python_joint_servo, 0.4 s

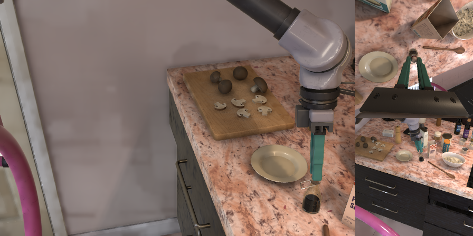R joints 70 76 -50 61 24 64 150, 132 -857 92, -27 -7 -96, -96 15 26, 17. Camera -487 -574 673, 81 -1 -59, -2 -100 0
arm.servo_j([1.220, 1.331, -0.878, 1.072, 0.422, 1.108, 2.614])
arm.gripper.move(0.017)

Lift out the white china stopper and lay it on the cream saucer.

arm.servo_j([1.285, 1.293, -0.800, 1.086, 0.478, 1.108, 2.532])
arm.gripper.move(0.012)
